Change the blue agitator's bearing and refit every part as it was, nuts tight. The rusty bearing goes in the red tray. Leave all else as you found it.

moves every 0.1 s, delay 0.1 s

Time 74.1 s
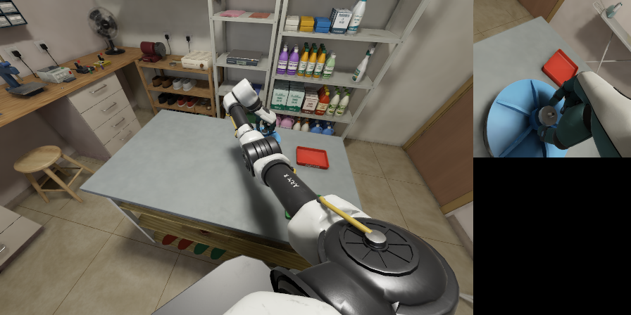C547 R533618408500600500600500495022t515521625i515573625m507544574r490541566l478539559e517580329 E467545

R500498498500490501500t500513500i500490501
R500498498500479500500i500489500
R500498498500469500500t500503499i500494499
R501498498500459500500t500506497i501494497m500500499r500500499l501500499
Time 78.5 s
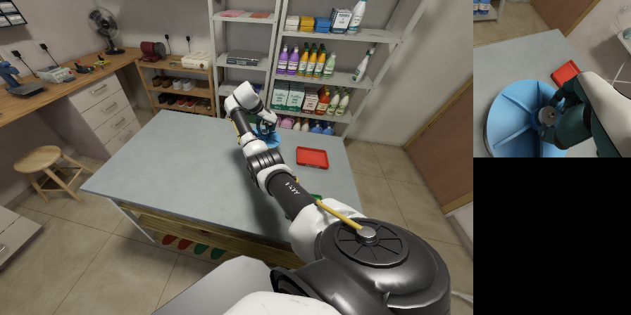C547 R533618408500600500600500510021t515522624i515572625m506543574r490540566l479539559e519586326 E467545

R500498497500505500500
hold
hold
R500498499500496500500t500504500i500496500
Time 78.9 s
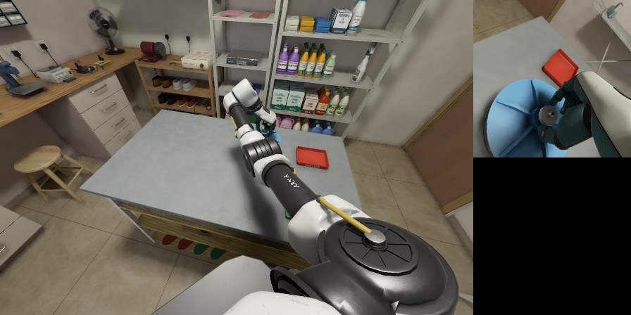C547 R533618407500600500600500495021t515522624i515572625m506543574r490540566l479539560e517581329 E467545

R500498498500491500500t500512500i501488500
R500498498500480500500t500512500i501488500
R500498498500468500500t500501499i500499499
R501498498500457500500t500507497i501494497m500500498r500500498l500500499
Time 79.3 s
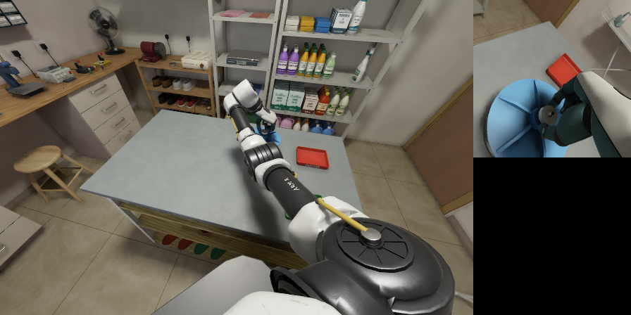C547 R533618408500600500600500509014t516526625i515567626m506543574r490540566l479539560e519586327 E467545

R501498498500450500500t500513495i502487495m500500497r500500497l500500497
R500497498500447500500t500516495i502485495m500500497
R500497499500446500500t500517496i502485496m500500497r500500497l501500497
R500496499500446500500m500500497r500500497
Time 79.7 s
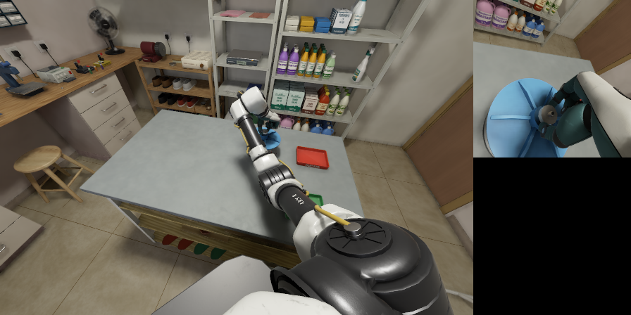C547 R533618407500600499574500567013t516526624i516566625m506544572r490540563l479540557e532601318 E467545

R500496499501445501500t499516496m500500497l501501498
R500496499501446501500m500500497r500500497l500500498
R500496499500446501500
R499496499500447501500i502484495m500500497r500501497l500500498
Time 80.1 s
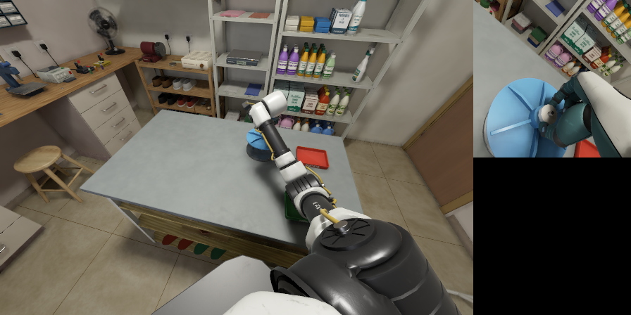C547 R533618408501600500507500600013t517527624i516567625m506544568r490540560l479540555e554603314 E467545

R499496498500448501500
R500496498500450501500m500500497l500501498
R500496499500453501500
R500496499500454501500t500514496i503483495m500501498r499501499
